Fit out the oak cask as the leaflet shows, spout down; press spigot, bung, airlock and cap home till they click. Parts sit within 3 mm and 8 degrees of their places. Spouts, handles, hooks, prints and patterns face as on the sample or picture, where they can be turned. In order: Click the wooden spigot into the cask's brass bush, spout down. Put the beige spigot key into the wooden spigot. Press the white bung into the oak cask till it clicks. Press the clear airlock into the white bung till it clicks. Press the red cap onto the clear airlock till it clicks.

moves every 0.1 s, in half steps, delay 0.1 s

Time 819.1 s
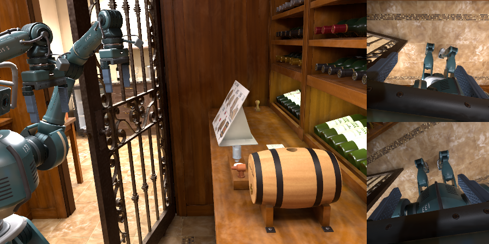C515 R404545452500600500472500404110e361516395 L442534496501600500472500404110e389515535

hold
B503500501
B511499504
B522499508
B534498513
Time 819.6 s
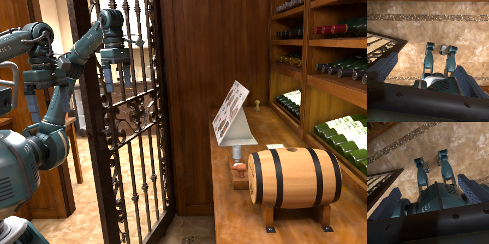C515 R406545451500600500473500404110e363516395 L444533496501600500473500404110e391515535

B545498517
B553497520
B559497522
B564497523
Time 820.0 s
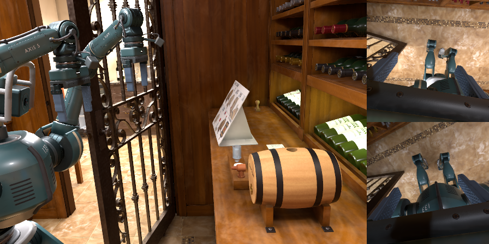C515 R426545449500600500478500402110e382516391 L461533495501600500478500402110e404515532

B567498525
B568498525
B567498525
B564497524
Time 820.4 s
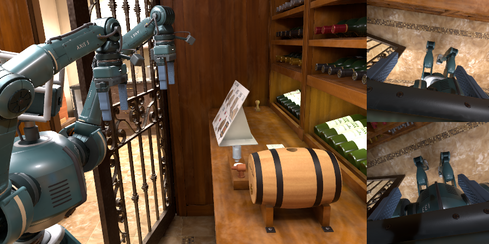C515 R454545447500600500485500401110e414516386 L486534495501600500485500401110e426515528

B559497523
B552497520
B544498516
B534499512
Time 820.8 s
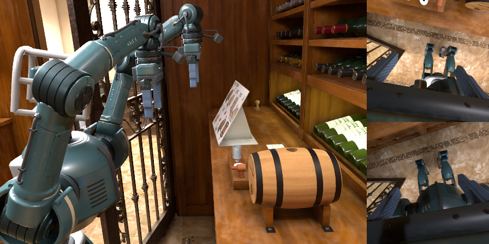C515 R478545447499600500492500400110e444516383 L508534497500600500491500400110e446515526

B524499509
B511499505
hold
hold
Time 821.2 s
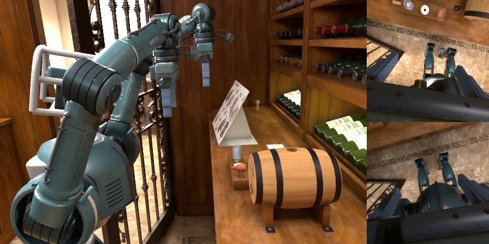C515 R487545447499600500494500400110e457516383 L515534498500600500494500400110e455515526

hold
hold
hold
hold
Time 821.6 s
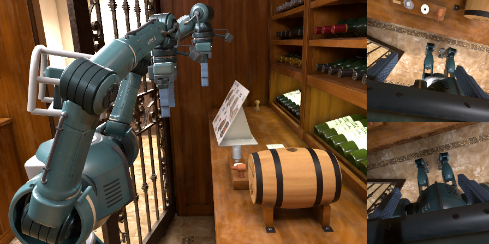C515 R486545447500600500494500400110e456516383 L514534498501600500494500400110e454515525

hold
R500496500 L500496500
R500488500e500488500 L500488500e500488500
R500478500e500474500 L500478500e500474500
R500466500e500462500 L500466500e498462501
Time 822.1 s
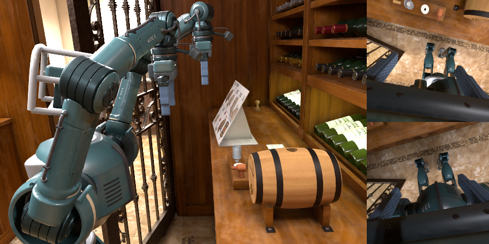C515 R486543447500600500494500400110e456516383 L514532498500600500494500400110e454514525

R500456500e500458500 L500456500e502458499
R500446500e501456504 L500446500e504456495
R500448500e501458504 L500448500e502456492
R500454500e501458502 L500454500e499456496
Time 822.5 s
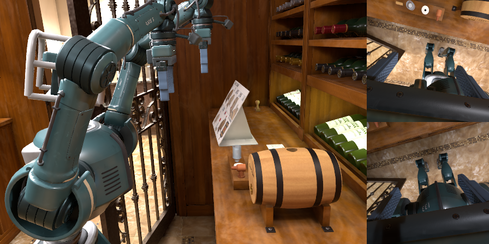C515 R486533447500600500494500400110e456507384 L514522498501600500494500400110e455506525

R500458500e500458500 L500458500e499456498
R500458500e500458500 L500458500e499456498
R500458500e500458500 L500456500e498456497
R500460500e499458498 L500460500e501460504
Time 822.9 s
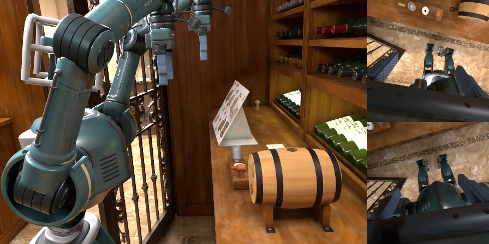C515 R486525447500600500494500400110e456498384 L514514498500600500493500400110e455497524

R500460500e500458500 L500460500e502460503
R500458500e500458500 L501458502e500458500
R500458500e500458500 L500458500e499456498
R500458500e500458500 L499458498e501458502
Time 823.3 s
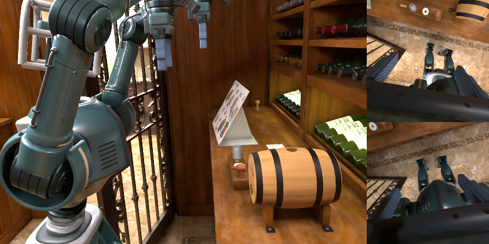C515 R486515447500600500494500400110e456489384 L514503499501600500494500400110e455488524

R500458500e500458500 L500458500e501458502
R500458500e500458500 L501458502e501458502
R500460500e500458500 L500460500e501458502
R500458500e500458500 L500458500e500458500
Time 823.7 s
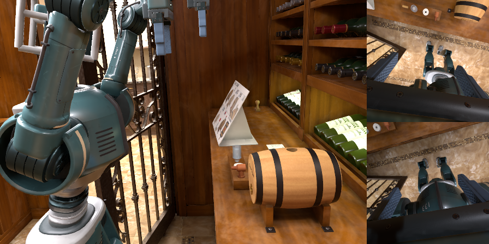C515 R486506447500600500494500400110e456480384 L514494499501600500494500400110e455479524

R500462500e499458498 L500462500e501460504
R500470500e501458494 L500470500e498460508
R500482500e501472494 L500484500e498472508
hold
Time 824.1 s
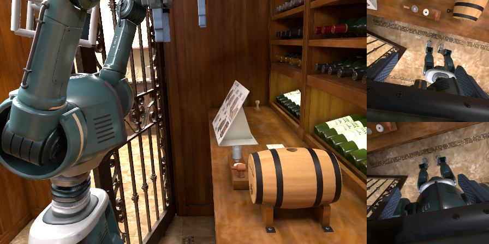C515 R486499447500600500494500400110e456471383 L514487498501600500494500400110e455470525

hold
hold
hold
R499502491 L503508498501500502460
R498508479e509508474 L507522496499500503460e511508512
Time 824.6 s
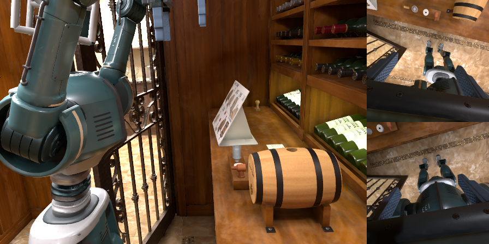C515 R486499447500600500494500400110e456470383 L514487498501600500494500400110e454469526

R498516461e515514454 L513544491501500504460e522518526
R498522443 L520564491500500507460e535526534
R497528427 L525582488499500510460e548536540
R495532417 L529592485499500510466e558546540
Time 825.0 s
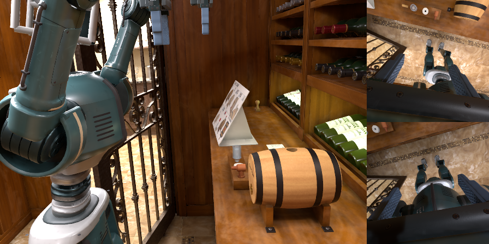C515 R486502440500600500494500400110e458472374 L517496497497600501493501400082e459472530

R494532415 L529596485499500510500e561552534
R494532415 L529598485501500512500e552544520
R495532417 L529596485501500512500
R494534415 L529594485501500509500
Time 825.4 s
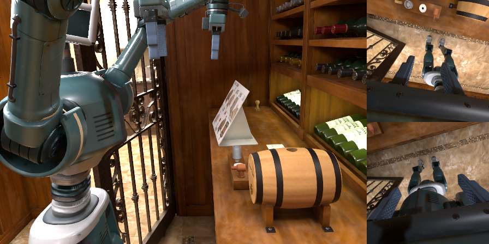C515 R484509422500600500494500400110e455477356 L523516494489599501493500400048e471482537

R492534413 L529596485499500510500
R495534414 L529598485499500510500
R495532417e471546435 L529598485501502512500
R495532417e467546440 L529596485501502512500e549548486
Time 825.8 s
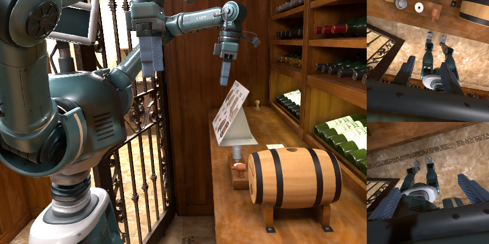C515 R483516404500600500494500400110e451486340 L529537491481598501493500400048e480489536

R495528424 L529594485501500509500e549550484
R495526436 L530596484501500509500e549558484
R496518455 L532596486499500510500e550562481
R498510472 L530598487499500510500
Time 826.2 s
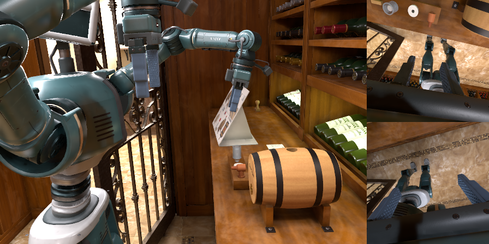C515 R482522388500600500494500400110e444496329 L536557488474596502493501400048e491500532

R499504488 L528596488501500509500
R499502496 L529596490500500507500
L526586492e531564482
L522576497501500502500
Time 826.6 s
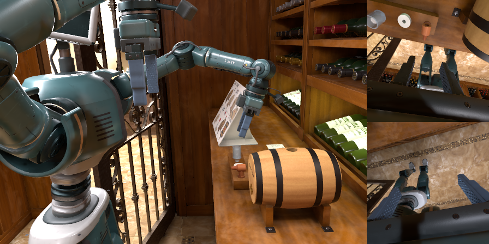C515 R482524384500600500494500400110e443499327 L542578485467594502493500400048e500513527

L516554499
L511532498
L503514498
hold
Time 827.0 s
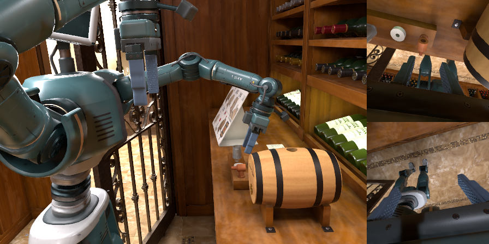C515 R482524384500600500494500400110e443499327 L546590484466594503493500400048e504522524

L501500502
hold
hold
L499504503
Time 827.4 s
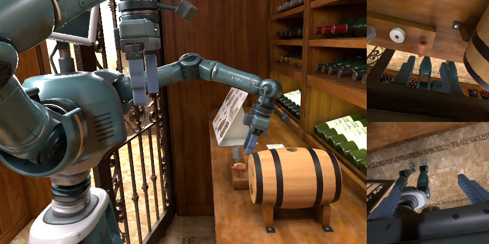C515 R482524384500600500494500400110e443499327 L546591484466594503493500400048e504522524

L500512507
L498524516500498500500
L498532518
L495540518498498501500
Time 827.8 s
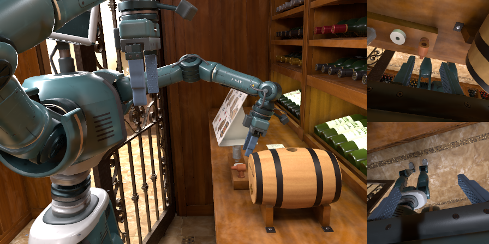C515 R482524384500600500494500400110e443499327 L546593486466594503493500400048e504523525

L490544514498498501500e500532522
L487546509e497528521
L485544503e498526516
L484540501e499520510
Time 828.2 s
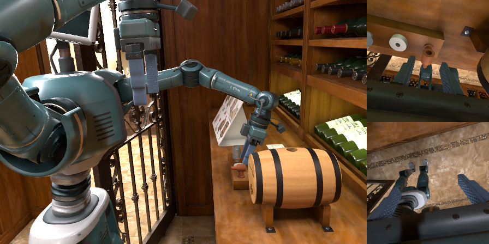C515 R482523384500600500494500400110e443499327 L544602489465594502494500400048e504529529

L488534501e499512506
L491524501e499506503
L494514499e498504504
L497506499
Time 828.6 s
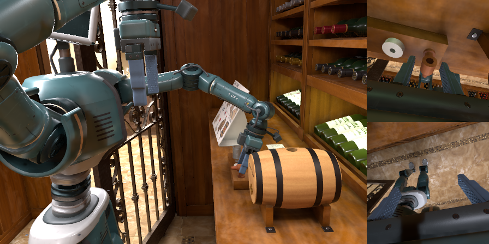C515 R482524384500600500494500400110e443499327 L541610489465594502494500400048e504532530

hold
hold
L500500500500500500460
L500500500500500500460
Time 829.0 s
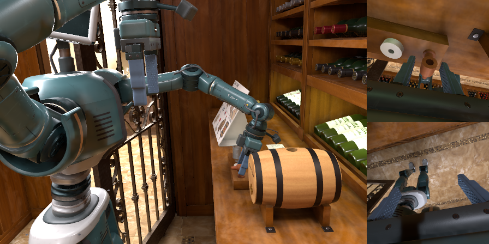C515 R482524384500600500494500400110e443499327 L541610489465594502494500400048e503532530

L500500500500500500460
L500500500500500500464
hold
hold
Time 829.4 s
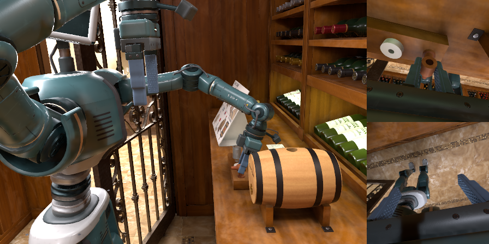C515 R482524384500600500494500400110e443499327 L541610489465594502494500400025e503532530

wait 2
L500492500
L500484500
L499472498501500497500
L496462498499500496500
L491458494499500491500
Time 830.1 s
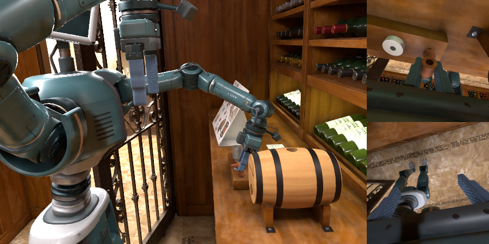C515 R482524384500600500494500400110e443499327 L541607489466594502494500400024e503530531

L485464488499500484500
L478476481499500477500
L472486476499500469500
L468494474498500465500
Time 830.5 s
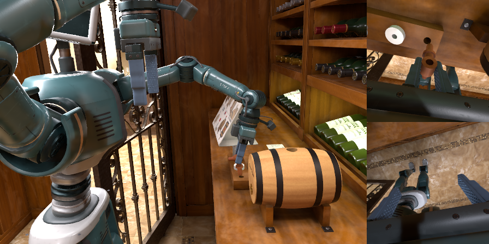C515 R482524384500600500494500400110e443499327 L539601487475597501494500400024e500524536

L467496472497500463500e475464524
L467496472498500465500
L467494472498500465500
L468494474497500463500
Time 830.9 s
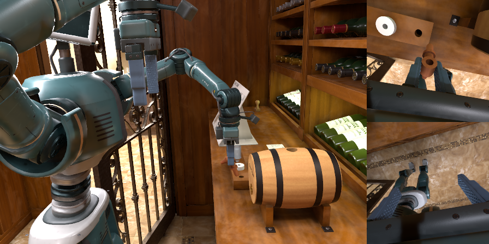C515 R482524384500600500494500400110e443499327 L531599481504600500494500400024e495516542

L469496472497500463500
L474498472498500465500e502490492
L482500469498500465500e511508488
L490502471497500463500e517514482
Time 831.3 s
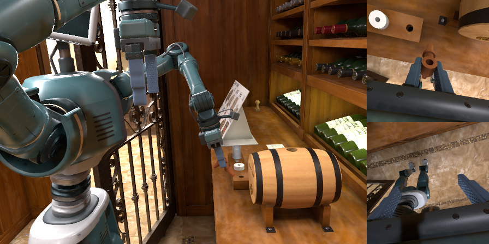C515 R482523384500600500494500400110e443499327 L525598475530595499494500400024e493512541

L496504469497500463500
L498504468497500463500
L499504467499500462500
L498504468499500462500
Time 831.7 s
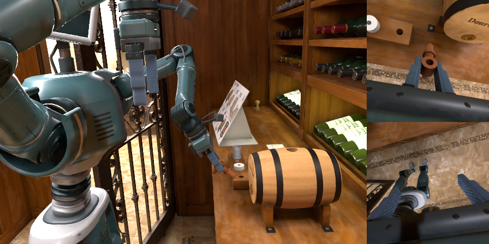C515 R482523384500600500494500400110e443499327 L523599469554584497494500400024e497515535

L498504468497500463500
L498504468497500463500
L498502468497500463500e525536423
L496502469499500462500e522528411
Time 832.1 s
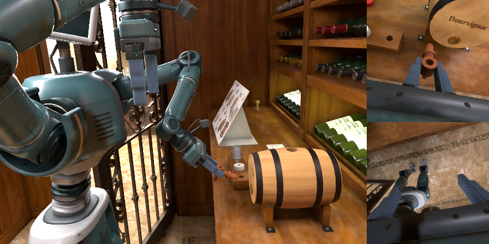C515 R482523384500600500494500400110e443499327 L523600462574567495494500400024e504521523

L496502469499500462500e517530407
L495500472498500468500
L496500476498500472500
L496500483498500479500e502524453
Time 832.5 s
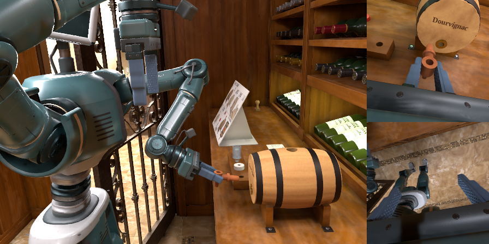C515 R482524384500600500494500400110e443499327 L522600455589545494493500400024e507528505

L498500489500500486500e499508460
Le498498475
hold
hold
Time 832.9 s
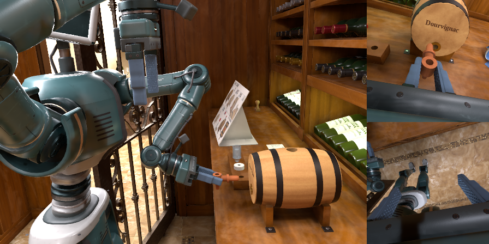C515 R482523384500600500494500400110e443499327 L521600453594534494493501400024e507530497

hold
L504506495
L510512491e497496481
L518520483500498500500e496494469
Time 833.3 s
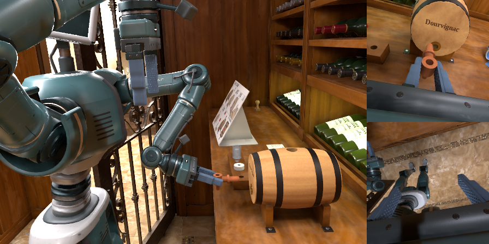C515 R482524384500600500494500400110e443499327 L522600452594535494493501400024e507531497

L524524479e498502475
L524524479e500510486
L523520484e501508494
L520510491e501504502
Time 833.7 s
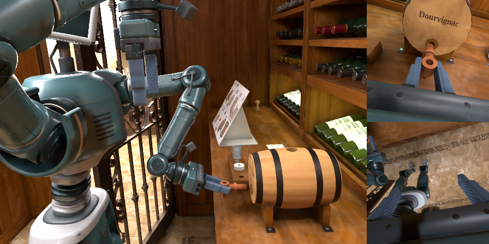C515 R482523384500600500494500400110e443499327 L527605448594535495494501400024e507531491

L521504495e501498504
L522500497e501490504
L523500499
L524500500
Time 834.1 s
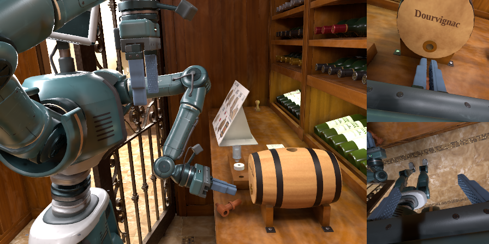C515 R482523384500600500494500400110e443499327 L531606447594535495494500400002e507531492

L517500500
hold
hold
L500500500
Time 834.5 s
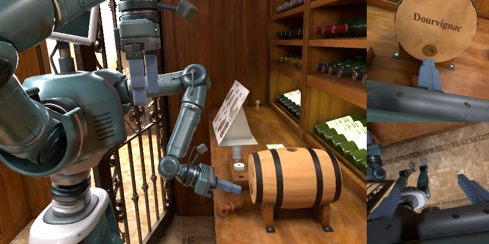C515 R482524384500600500494500400110e443499327 L534606447594535495494501400000e507530492

hold
L500500500500500500540
L493502500501496502540
L484506498499492503540
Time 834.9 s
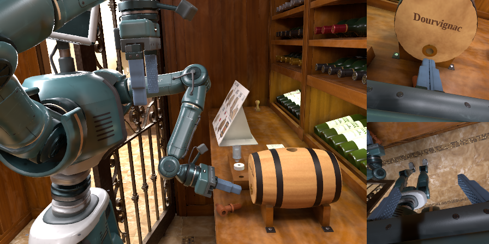C515 R482524384500600500494500400110e443499327 L534606447594535495494501400004e507530493

L474512498499486506540
L464516497499480506540
L453520495498474508540
L447522497499472510533
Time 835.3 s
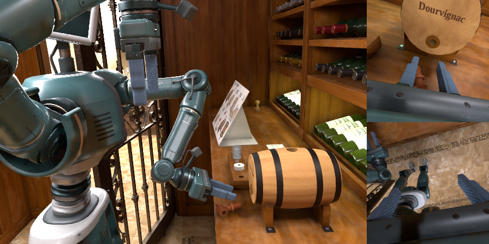C515 R482523384500600500494500400110e443499327 L529608447593538504504500400035e507534489

L445522496499470510500
L445522496498470511500
L449520496499474510500e488530465
L459516496500478507500e488514465
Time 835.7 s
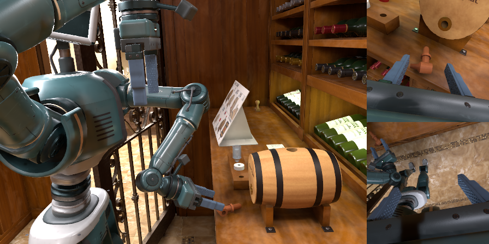C515 R482523384500600500494500400110e443499327 L516614446586546524528500404068e505544483

L472512497499484506500e490512475
L483508500499490503500
hold
L497500499
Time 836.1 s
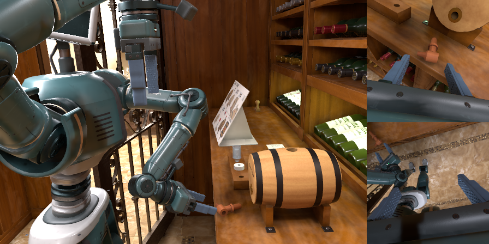C515 R482524384500600500494500400110e443499327 L511616445581548533537501407068e503547478

hold
hold
L506502501498500501500
L509504503
L514508507500502500500
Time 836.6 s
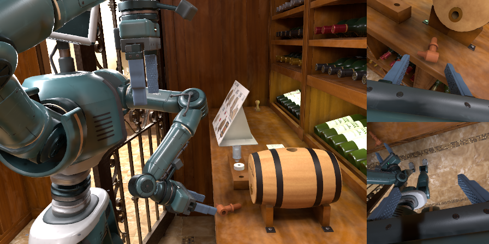C515 R482523384500600500494500400110e443499327 L511616446581549533537500407068e503547478

L520512508500504500500
L527516511498504501500
L529518512498504501500
L527516511499504503500
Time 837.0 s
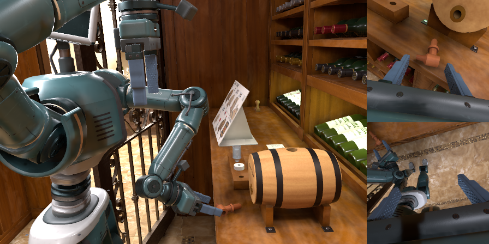C515 R482523384500600500494500400110e443499327 L516619447582549530535500406068e504547480

L523514509499504503500
L516510506
L511506505
hold
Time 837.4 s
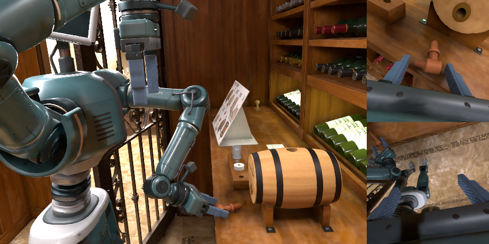C515 R482524384500600500494500400110e443499327 L520621449582550529533500406068e505546483

hold
L500500500500502500460
L500500500500502500460
L500500500500500500460
L500500500500500500460
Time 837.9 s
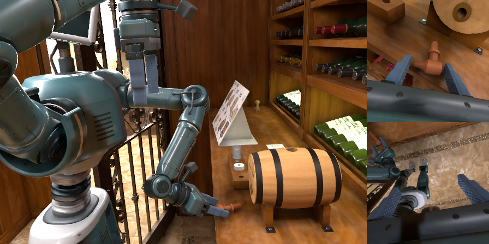C515 R482524384500600500494500400110e443499327 L521621449582550528532500405064e505546484

L500500500500500500460
L500500500500500500490
L500500500500500500490
L500500500500500500490
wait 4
L500494500498498501500
L498484501495496503500
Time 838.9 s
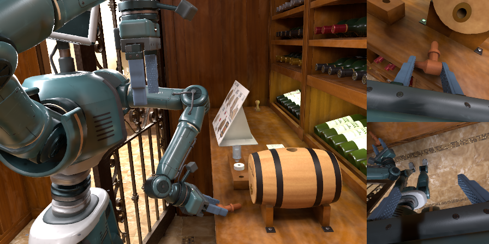C515 R482524384500600500494500400110e443499327 L521621449582550528532500405047e505546484

L498472504492494506500
L497462507488492508500
L498460511483490511500
L500462517481486515500
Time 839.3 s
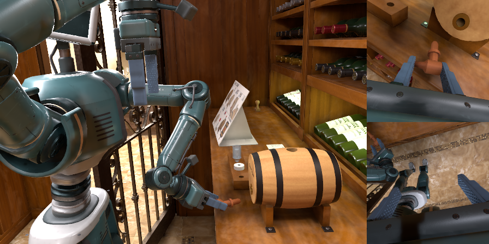C515 R482524384500600500494500400110e443499327 L520616450579555528536496407047e507542488

L504470524478484517500
L506476527475482520500
L507480529475480520500
L506482527475480520500
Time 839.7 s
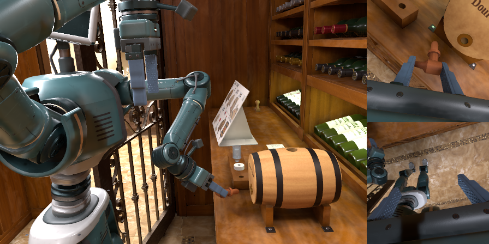C515 R482524384500600500494500400110e443499327 L521609455568569526547487413047e508536502

L506482527475482520500
L507482529473482521500
L507484529473482521500
L508486526473482518500
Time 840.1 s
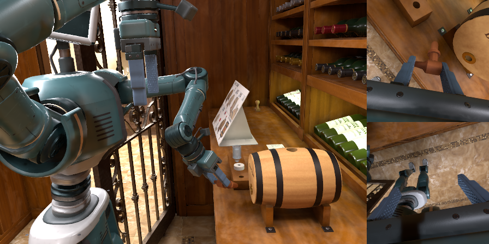C515 R482524384500600500494500400110e443499327 L522606461553582520561479424047e507534519

L511488524473482518500
L513492523475480520500
L515494522473480521500
L515494522473482521500
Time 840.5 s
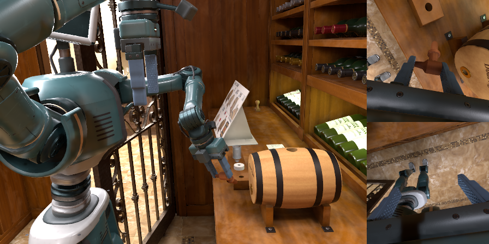C515 R482524384500600500494500400110e443499327 L524603466539592509574475438047e502534534

L515494522473482521500
L516494520475482520500
L516494520475482520500
L516492520475482520500
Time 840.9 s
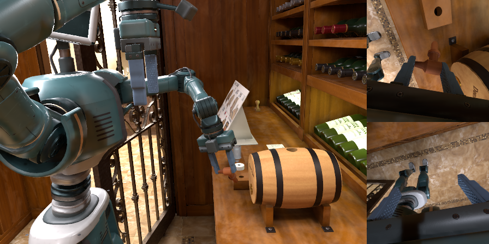C515 R482523384500600500494500400110e443499327 L527602470524597495585477453047e496537545

L516492520475482520500
L516492520475482520500
L521492520472480519500
L522492519473480521500
